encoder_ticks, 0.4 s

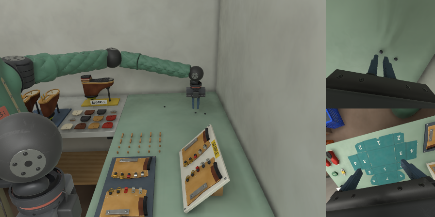R joints 6 105 0 122 106 -88 31, 548 -539 324, 0 0 -100, 0 100 0, 110. L joints 80 57 -90 71 88 -80 -80, 887 590 47, 0 0 -100, 100 -8 0, 16. Torso joints 634. Base. Camera 734 -809 707, -3 90 -43, 100 1 -4
2119,3240,2051,3436,3252,1052,2400,110,2962,2694,1018,2852,3048,1143,1134,16,634,0,0,2048

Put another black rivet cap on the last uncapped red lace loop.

2119,3239,2050,3437,3251,1053,2400,110,2961,2689,1003,2843,3050,1161,1131,16,635,0,0,2048
